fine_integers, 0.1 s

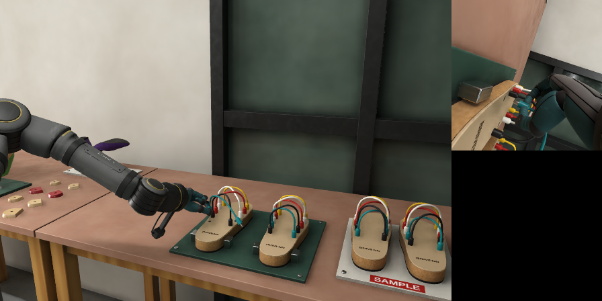R 554 -218 72, 54 -68 -50, 81 57 11, 1, tips 14 29 91, 16 46 92, 5 38 52. Base. Camera -231 -589 454, 89 38 -26, 39 -92 -1
55397,-21754,7180,10434,18546,-4588,76,1421,2885,9058,1553,4597,9191,534,3844,5214,0,0,0

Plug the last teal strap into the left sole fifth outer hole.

55471,-21768,6191,10090,18522,-5145,32,1615,4265,8334,1856,3305,8375,535,3845,5229,-4,-10,0
